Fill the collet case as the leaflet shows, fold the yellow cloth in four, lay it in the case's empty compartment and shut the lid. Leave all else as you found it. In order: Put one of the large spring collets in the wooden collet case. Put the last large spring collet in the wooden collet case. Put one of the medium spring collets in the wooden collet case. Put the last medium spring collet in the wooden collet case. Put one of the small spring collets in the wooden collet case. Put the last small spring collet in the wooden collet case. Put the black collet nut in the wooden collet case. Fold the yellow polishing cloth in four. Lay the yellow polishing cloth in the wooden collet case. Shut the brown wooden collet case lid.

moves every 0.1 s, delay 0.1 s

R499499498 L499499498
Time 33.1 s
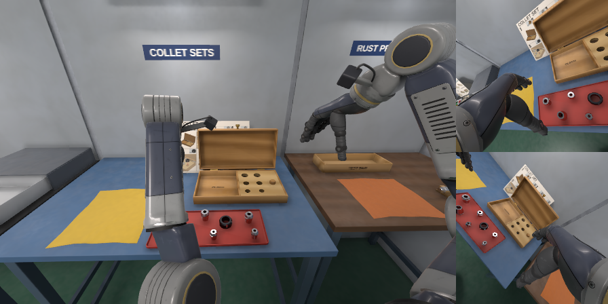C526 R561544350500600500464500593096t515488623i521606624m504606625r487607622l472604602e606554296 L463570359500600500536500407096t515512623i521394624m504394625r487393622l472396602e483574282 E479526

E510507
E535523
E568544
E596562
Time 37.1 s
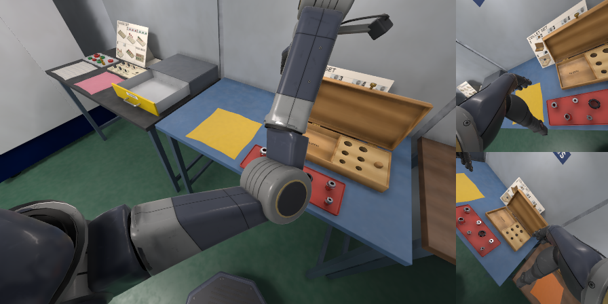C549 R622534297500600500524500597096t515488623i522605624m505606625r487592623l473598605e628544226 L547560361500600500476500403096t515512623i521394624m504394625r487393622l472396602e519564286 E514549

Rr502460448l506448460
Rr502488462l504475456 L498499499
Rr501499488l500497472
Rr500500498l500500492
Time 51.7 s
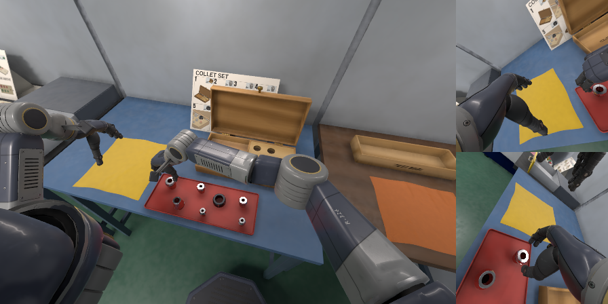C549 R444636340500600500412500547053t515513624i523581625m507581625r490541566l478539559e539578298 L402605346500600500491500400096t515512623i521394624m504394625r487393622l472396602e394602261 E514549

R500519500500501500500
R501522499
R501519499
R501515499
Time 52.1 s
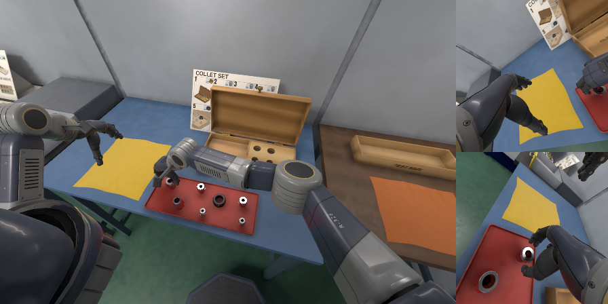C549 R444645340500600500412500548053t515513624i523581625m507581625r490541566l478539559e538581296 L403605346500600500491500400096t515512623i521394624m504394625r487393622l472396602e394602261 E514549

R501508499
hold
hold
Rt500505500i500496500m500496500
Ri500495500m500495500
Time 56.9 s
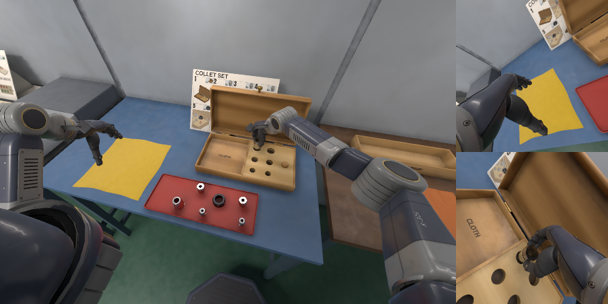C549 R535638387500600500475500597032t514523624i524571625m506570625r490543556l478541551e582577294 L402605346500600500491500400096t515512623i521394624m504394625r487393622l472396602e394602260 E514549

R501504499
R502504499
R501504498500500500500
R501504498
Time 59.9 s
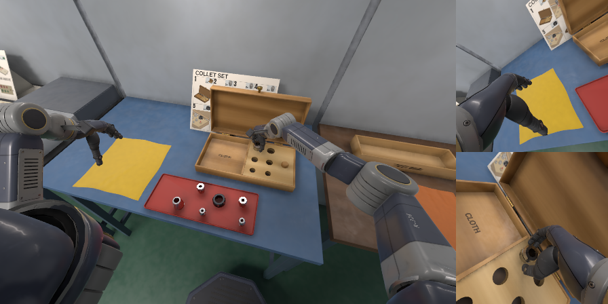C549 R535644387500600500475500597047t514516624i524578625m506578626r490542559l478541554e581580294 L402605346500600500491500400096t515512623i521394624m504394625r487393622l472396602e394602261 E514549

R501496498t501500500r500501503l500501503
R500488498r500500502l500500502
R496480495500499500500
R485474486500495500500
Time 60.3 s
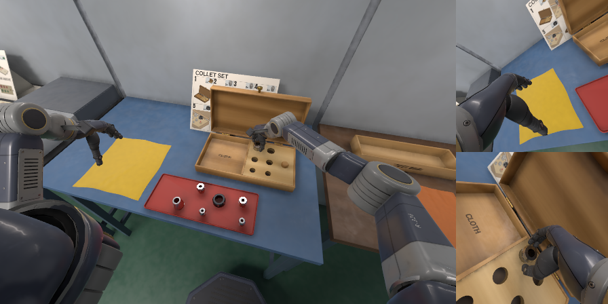C549 R535642387500600500475500597048t515515624i524578625m506578626r490541564l478540558e582580294 L402605346500600500491500400096t515512623i521394624m504394625r487393622l472396602e394602261 E514549

R474476476500492500500r500499501l501500501
R466485469500489500500e506495499
R461495466500487500500l500499501e502497500
R461499465499487500500l500499501
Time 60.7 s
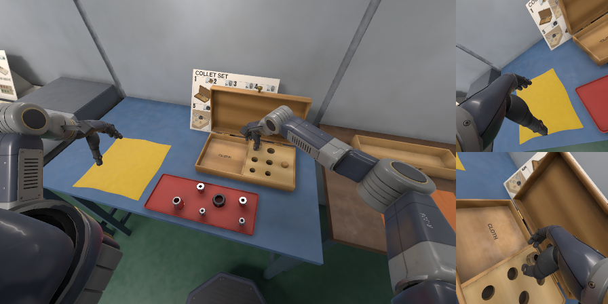C549 R524633378500600501464499593048t515515624i524578625m506578626r490540566l479540559e585577293 L402605346500600500491500400096t515512623i521394624m504394625r487393622l472396602e393602261 E514549

R460499465499488500500
R460499465500488500500
R460499465500487501500
R460499465499487501500e488500505
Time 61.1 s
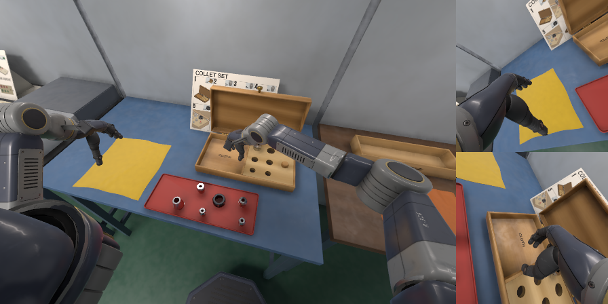C549 R506632363500600500447500585048t515515624i524578625m506578626r490540566l479539560e584578293 L402605346500600500491500400096t515512623i521394624m504394625r487393622l472396602e394602261 E514549

R460499466499487500500e486498506
R460498466500487500500e483500506
R460498465500488500500e483501505
R461499465500488500500e479501506
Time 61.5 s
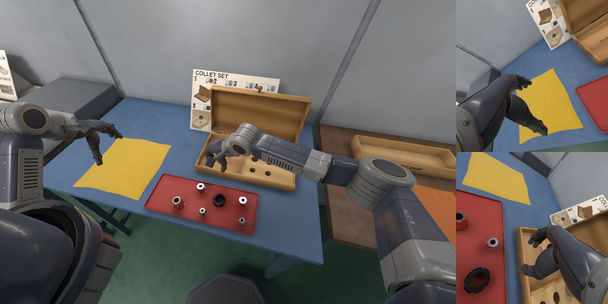C549 R488632348500600500431500573048t515515624i524578625m506578626r490540566l479539560e578578296 L402605346500600500491500400096t515512623i521394624m504394625r487393622l472396602e394602261 E514549

R461499465500487500500e476501506
R460498465500487501500e475501505
R460498466500488501500e473499505
R461499466500488500500e471499504
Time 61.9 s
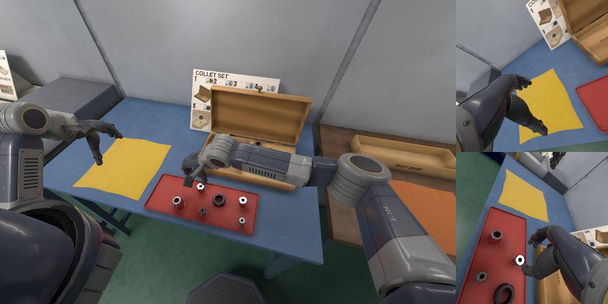C549 R470632333500600500418500558048t515515624i524578625m506578626r490540566l479539560e568578298 L402605346500600500491500400096t515512623i521394624m504394625r487393622l472396602e394602261 E514549

R466501470500489500500e473501502
R477508479500492501500e481505500
R489513488500496501500
R497508495
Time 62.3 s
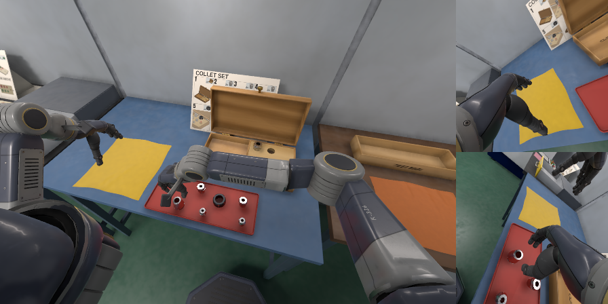C549 R456633321500600500410500544048t515515624i524578625m506578626r490540566l479539560e558578299 L402605346500600500491500400096t515512623i521394624m504394625r487393622l472396602e394602261 E514549

hold
R501499499
hold
hold
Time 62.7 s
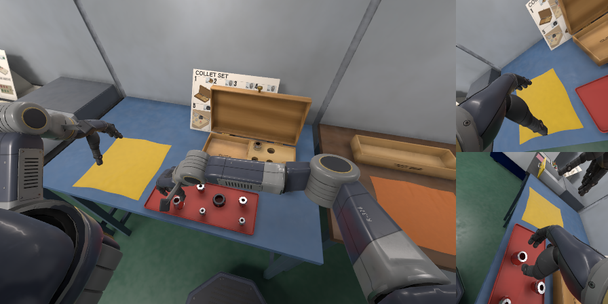C549 R454635320500600500410500543048t515515624i524578625m506578626r490540566l479539560e556580299 L402605346500600500491500400096t515512623i521394624m504394625r487393622l472396602e394602261 E514549

hold
hold
R501505499
R501512499
R501518499
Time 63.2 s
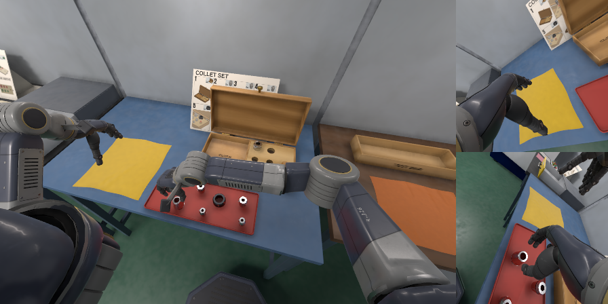C549 R455637320500600500410500543048t515515624i524578625m506578626r490540566l479539560e556580299 L402605346500600500491500400096t515512623i521394624m504394625r487393622l472396602e394602261 E514549

R500521499
R500519499
R501514498
R501507498
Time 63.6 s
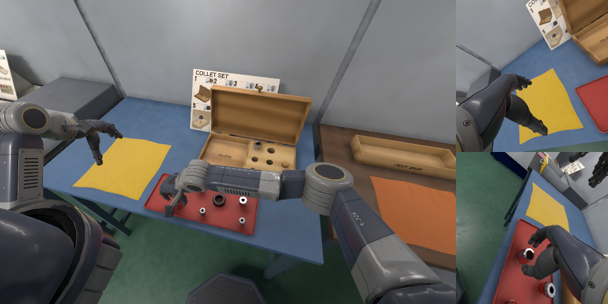C549 R454646320500600500410500543048t515515624i524578625m506578626r490540566l479539560e556585297 L402605346500600500491500400096t515512623i521394624m504394625r487393622l472396602e394602261 E514549

hold
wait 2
R501499499 Lr500502500
Li501500500m501500500r500520501l501508504
Li502500500r501551487l503537506
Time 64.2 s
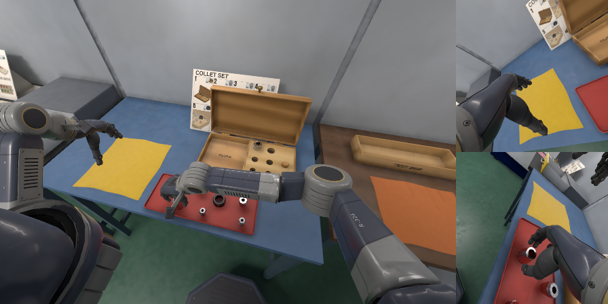C549 R455647320500600500410500543048t515515624i524578625m506578626r490540566l479539560e556586297 L402605346500600500491500400096t515512623i521394624m504394625r488395622l472396602e394602261 E514549

Li502500500m502500500r502561457l507561486
Lr502540448l506552460
Lr502514464l504525456
Lr501501488
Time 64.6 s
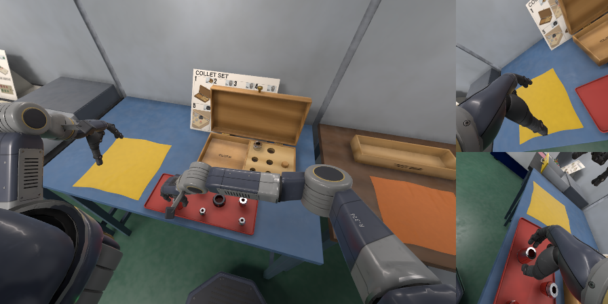C549 R455647320500600500410500543048t515515624i524578625m506578626r490540566l479539560e556586297 L402605346500600500491500400096t515512623i523394624m506394625r490460575l479461578e394602261 E514549

Lr500500498
Rt500504500i500496500m500495500 Lt500496501i500507501m500504500r500499496l500499495
Rt500505500i500495500m500494500 Lt500488501i500515501m500512500
Ri500495500m500494500 Li501514500m500512500
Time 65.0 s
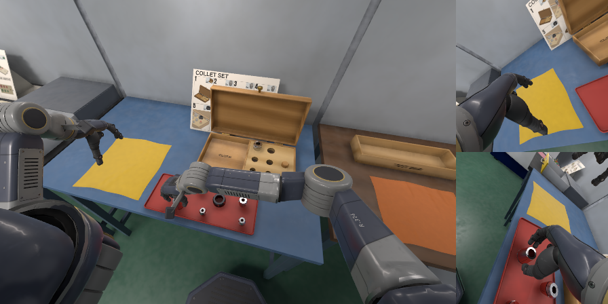C549 R455647320500600500410500543043t515517624i524576625m506575626r490540566l479539560e556586297 L402605346500600500491500400096t515510624i523400625m506396625r490460567l479461561e394602261 E514549

Rt500504500i500495500m500494500 Lt500487500i501511500m500512500
Rt500503500i500495500m500494500 Lt500488500m500512500
Rt500503500i500495500m500494500 Lt500494500i500506500m500511500
Rt500504500i500495500m500499499 Lt500494500i500505500m500505500
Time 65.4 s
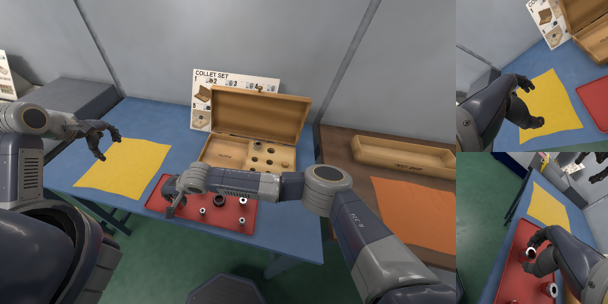C549 R454647320500600500410500543032t515522624i524569625m506569626r490540566l479539560e556586297 L402605346500600500491500400065t515493624i524414625m506413625r490460566l478461559e394602261 E514549

Rt500504500i500495500 Li500501500
Rt500504500i500499500 Lt500486499i499505500m500505499r500500498l500500499
Rt500504499i499496499m500496499 Lt500497500i500502500m500502500r499500500l501500500
Rt501514496i498491497m500491497r500501498l500501498 Lt500488499i499508499m500507499r500500499l501500499
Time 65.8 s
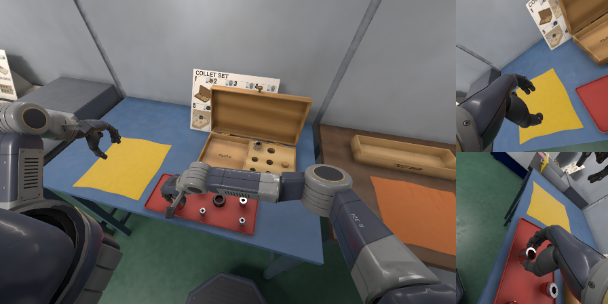C549 R454647320500600500410500543028t515525624i525568626m506569625r490540566l479539560e556586297 L402605346500600500491500400050t515484624i524419625m506419625r490460565l478461559e394602261 E514549

Rt502524492i498485495m499486495r500500497l501500497 Lt500505500i500499500m500498500r500500501l500500501
Rt502528491i498484495m499486495r500500497l501501497
Rm499485494r500500497l501501497
Rr500500497
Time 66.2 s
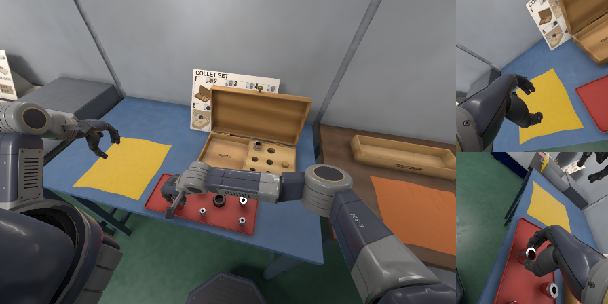C549 R454647320500600500410500543024t515527624i525565625m506567625r490540563l479540557e556586297 L402605346500600500491500400053t515486624i523419625m506418625r490460566l478461560e394602261 E514549

Rt503527490r500500497l500500498
R501498499r500500497l500500498 L502499499
R501488499e499492503 L506498498500500498500
R501475499i497485495r500501497l500501498e501486505 L512497496499501495500
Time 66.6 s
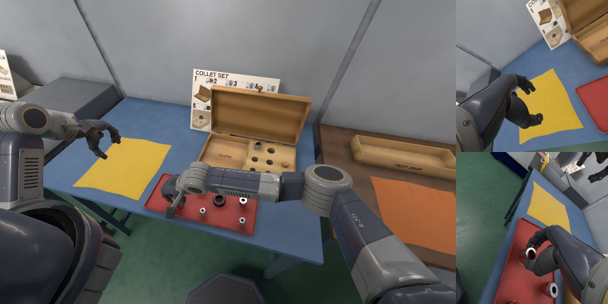C549 R455646320500600500410500543024t515527624i525565625m506567625r490540559l479540554e556586297 L403605346500600500491500400055t515488624i524419625m506418625r490460566l478461560e394602261 E514549

R504461499499501502500e507482506 L519496494498501492500
R508451499498503504500e515483505 L524495493498501489500
R517453499496506508500r499501499l500501498e526490501 L527494492498501487500
R524462498494508512500e538501495 L529495492498501487500
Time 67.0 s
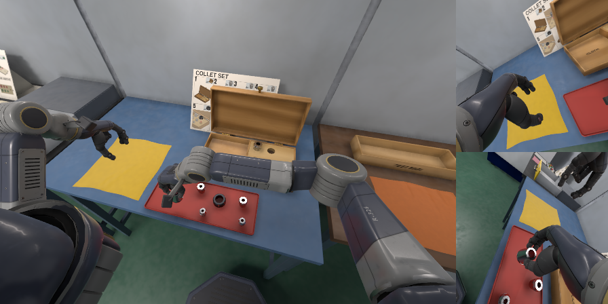C549 R457629320495600498411497546024t515527624i524565625m505567625r490541557l479541552e560579299 L412603344514599497489499401055t515488624i524419625m506418625r490460566l478461560e395603262 E514549

R527474499494509514500e540509490 L530495492498501486500
R527482499493510514500r500502499 L530494492498501486500
R526486499493510514500 L529495492497501486500
R526488498493510514500 L528496492497501486500
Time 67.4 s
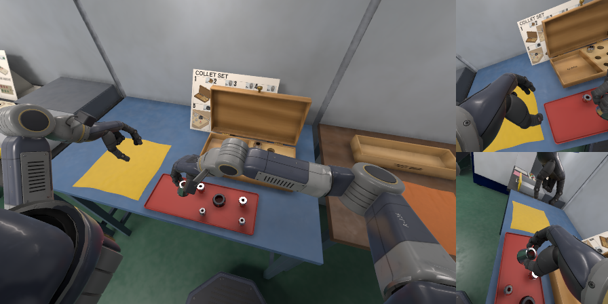C549 R467618319473596490421484560024t515527624i524565625m505567625r490543556l478542551e576582295 L426601341535594494487498401055t515488624i524419625m506418625r490460566l478461560e398607263 E514549

R526488498493510514500 L529495492498501486500
R527488498494510514500e530520472 L530495492498501486500
R527489498494510514500e528519470 L530496492497501487500
R527489497493509515500 L530496492498501487500
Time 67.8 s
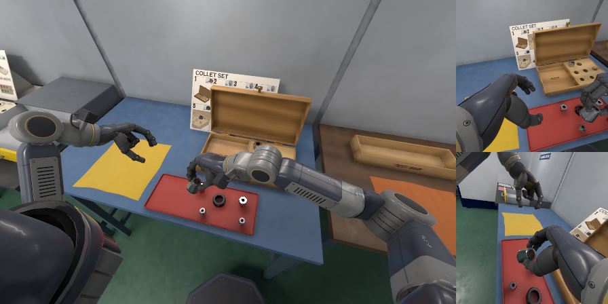C549 R478613319451586487437475573024t515527624i524565625m505567625r490543556l478542550e591592283 L439599338554584490485497401055t515488624i524419625m506418625r490460566l478461560e403612264 E514549

R526489497493509515500 L530496492498501486500e513512497
R526489498493510514500 L529495492498501486500
R526489497493510514500 L529496492498501486500
R526489497493509514500 L530496492497501486500
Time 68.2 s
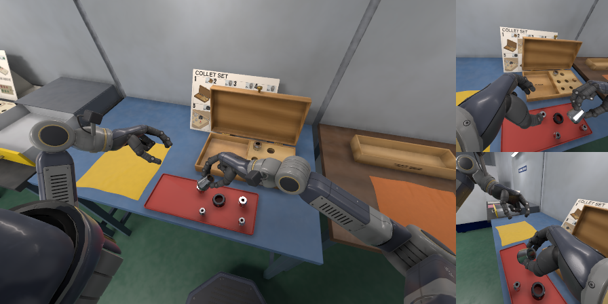C549 R489608319431572488455471584024t515527624i524565625m505567625r490543556l478542550e600602268 L453597335570570486483497401055t515488624i524419625m506418625r490460566l478461560e409617263 E514549

R526489497493509514500e508515463 L530496491497501486500
R526489498494510514500e505514463 L530497492498501486500
R525490497494510514500e502514462 L530496492498501486500
R525490497493509514500 L530496492498501487500
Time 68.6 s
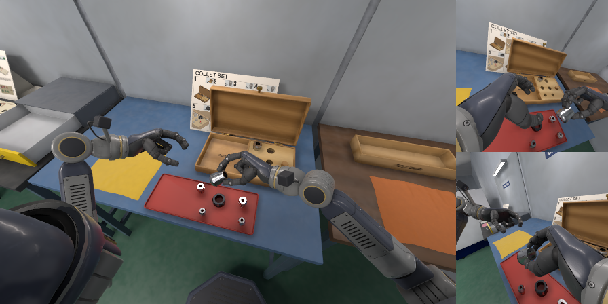C549 R500602319416554493475472593024t515527624i524565625m505567625r490543556l478542550e604610250 L466595332583553482481497402055t515488624i524419625m506418625r490460566l478461560e418623261 E514549

R525490497493509514500 L530497492498501487500
R525489497493510514500 L530497492498501486500
R525489497493510514500 L530497492498501486500
R524490496494509514500 L530497492498501486500
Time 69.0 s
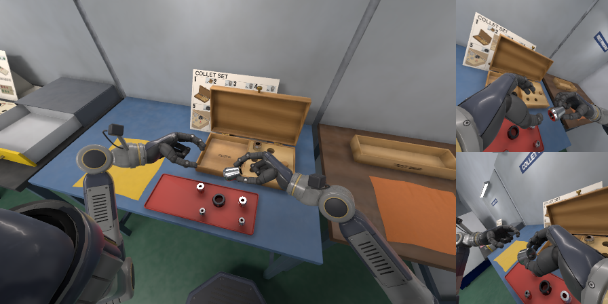C549 R510597318406534502495479598024t514527624i524565625m505567625r490543556l478542550e602616233 L480593329592534479479498402055t515488624i524419625m506418625r490460566l478461560e431629257 E514549

R524490496494509514500 L530497492498501486500
R524490497493510514500e491504472 L530497492498501487500
R523489497493510514500e492502474 L529497492498501488500
R521490496494509514500e492501477 L526497493498501488500
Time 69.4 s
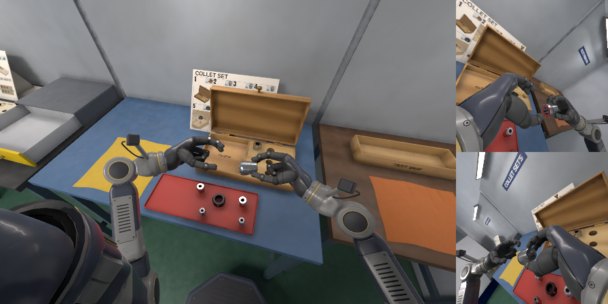C549 R521592318402514515514490599024t514527624i524565625m505567625r490543556l478542550e597619219 L494591326596513477477499403055t515488624i524419625m506418625r490460566l478461560e447632251 E514549

R517492497495507511500e494500482 L520498494498501490500
R512495498497505507500 L513499495498501494500
R506496498499502504500 L506499498499500497500
hold
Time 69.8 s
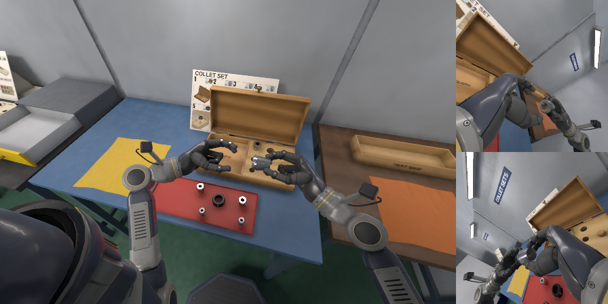C549 R528589318403500524524499597024t514527624i524565625m505567625r490543556l478542550e593619211 L502590324597500475475500403055t515488624i524419625m506418625r490460566l478461560e458632246 E514549

R499499499500500500500
hold
hold
hold
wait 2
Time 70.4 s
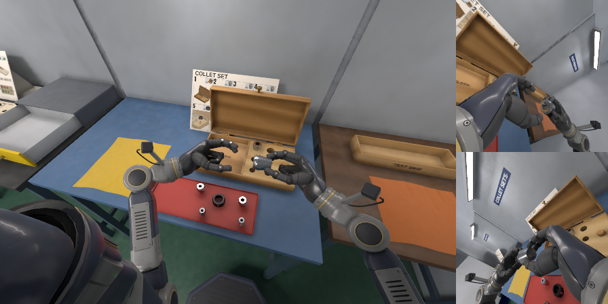C549 R528589317403500524524500597024t514527624i524565625m505567625r490543556l478542550e593619210 L502590324597500476476500403055t515488624i524419625m506418625r490460566l478461560e459632245 E514549

R499500499
R497500499
hold
hold
hold
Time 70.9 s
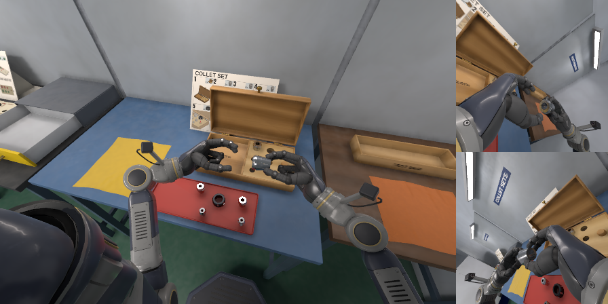C549 R528589317403500524524500597024t514527624i524565625m505567625r490543556l478542550e593619210 L502590324597500476476500403055t515488624i524419625m506418625r490460566l478461560e459632245 E514549

L508500496500500499500
L518500494500501498500
L526500492500501498500e518497490
L529500492500500498500e521495487
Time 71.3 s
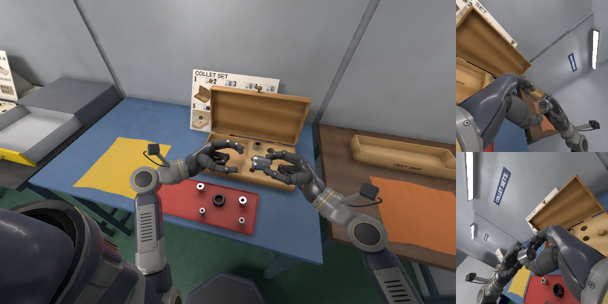C549 R528589317403500524524500597024t514527624i524565625m505567625r490543556l478542550e593619210 L508590322597498475475500403055t515488624i524419625m506418625r490460566l478461560e462631244 E514549

L526499493500500498500e516495488
L520499493
L510499496
hold
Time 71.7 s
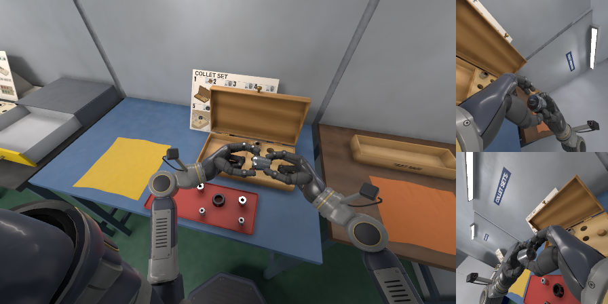C549 R528589317403500524524500597024t514527624i524565625m505567625r490543556l478542550e593619210 L518590320597496474474500403055t515488624i524419625m506418625r490460566l478461560e469629239 E514549

hold
hold
Rt505527490i497484495m500486495
hold
R499499499
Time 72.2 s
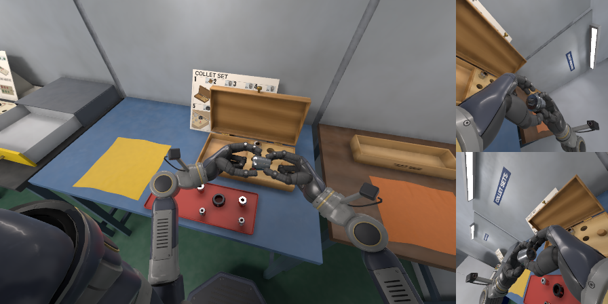C549 R528589317403500524524500597024t514527624i524565625m505567625r490543556l478542550e593619210 L518590320597496475475500403055t515488624i524419625m506418625r490460566l478461560e469629238 E514549

L498500499
hold
hold
hold
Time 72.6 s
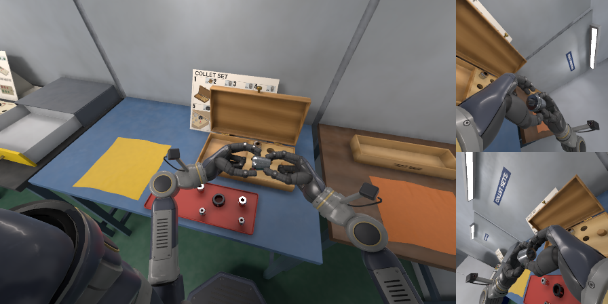C549 R528589317403500524524500597024t515527624i523565625m505566625r490543556l478542550e593619210 L518590320597496475475500403055t515488624i524419625m506418625r490460566l478461560e469629238 E514549

Lt500494500i500505500m500505500
hold
Li500505500
Lt500496500i500505500m500504500
Li500505500m500504500
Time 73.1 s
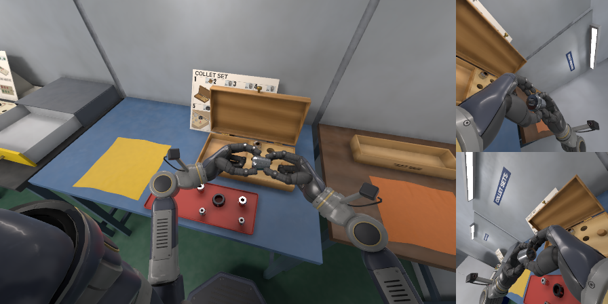C549 R528589317403500524524500597024t515527624i523565625m505566625r490543556l478542550e593619210 L518590320597496475475500403044t515482624i523424625m506423625r490460566l478461560e469629238 E514549

Lt500497500i500505500m500504500
Lt500497500i500505500m500504500
Lt500501500i500501500m500504500
Lm500504500
Lt500494499i500504499m500501499
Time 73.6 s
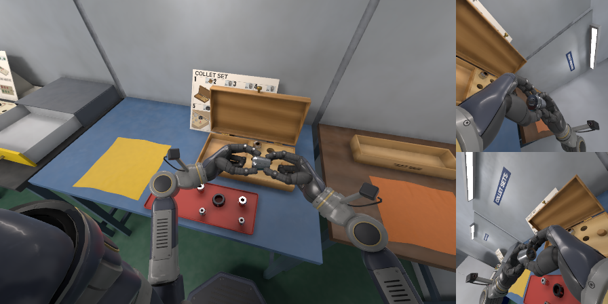C549 R528589317403500524524500597024t515527624i523565625m505566625r490543556l478542550e593619210 L518590320597496475475500403038t515481624i524429626m506428625r490460566l478461560e469629238 E514549

Lt501482497i499510498m500506498r500500497l501500497
Lt501478495i499511497m500509497
Li499511497r500500497
Lt501479495i498512497m500511497r500500497l501499497
Lt502478495
